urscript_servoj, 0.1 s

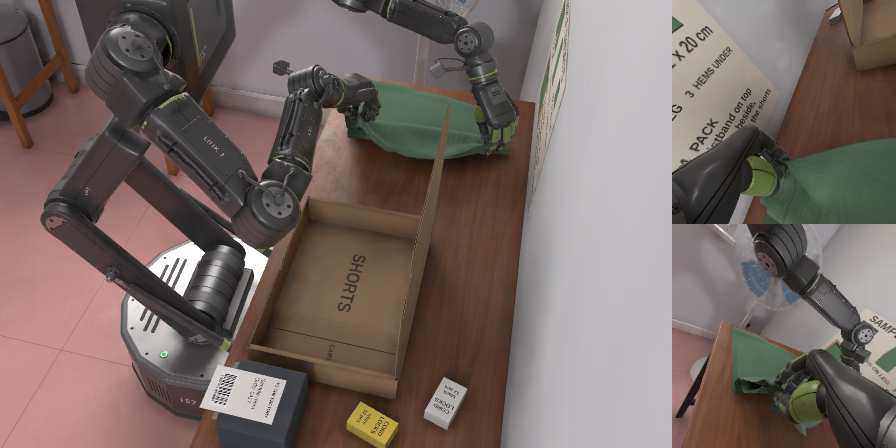R joints 55 24 -82 121 29 -57 40, 357 102 115, 12 23 -97, 49 83 26, 0, tips 18 43 122, 27 58 126, 4 58 125, -12 52 122, -28 53 109. L joints 61 24 -62 57 76 -53 -27, 636 131 54, 1 0 -100, -67 74 0, 0, tips 12 -52 119, 19 -61 127, 2 -58 125, -12 -51 121, -27 -53 109. Torso joints 407. Base. Camera 552 -1055 1041, -14 67 -73, 98 20 0
servoj([0.9658, 0.4123, -1.4350, 2.1126, 0.5002, -0.9877, 0.6922]) # right
rq_move(255) # right
set_thumb([0.018, 0.043, 0.122]) # right
set_index([0.027, 0.058, 0.126]) # right
set_middle([0.004, 0.058, 0.125]) # right
set_ring([-0.012, 0.052, 0.122]) # right
set_little([-0.028, 0.053, 0.109]) # right
servoj([1.0726, 0.4269, -1.0829, 0.9972, 1.3206, -0.9326, -0.4668]) # left
rq_move(255) # left
set_thumb([0.012, -0.052, 0.119]) # left
set_index([0.019, -0.061, 0.127]) # left
set_middle([0.002, -0.058, 0.125]) # left
set_ring([-0.012, -0.051, 0.121]) # left
set_little([-0.027, -0.053, 0.109]) # left
set_torso([0.407])
set_base([0.000, 0.000, 0.0000])

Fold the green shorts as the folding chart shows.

servoj([0.9688, 0.4415, -1.4335, 2.1350, 0.5173, -0.9911, 0.6845]) # right
set_thumb([0.020, 0.071, 0.106]) # right
set_index([0.020, 0.039, 0.117]) # right
set_middle([0.005, 0.048, 0.120]) # right
set_ring([-0.013, 0.052, 0.121]) # right
set_little([-0.028, 0.054, 0.109]) # right
servoj([1.0742, 0.4147, -1.0844, 0.9852, 1.3215, -0.9381, -0.4698]) # left
set_thumb([0.019, -0.072, 0.108]) # left
set_index([0.020, -0.037, 0.116]) # left
set_middle([0.005, -0.048, 0.121]) # left
set_ring([-0.012, -0.050, 0.121]) # left
set_base([0.000, 0.000, -0.0001])
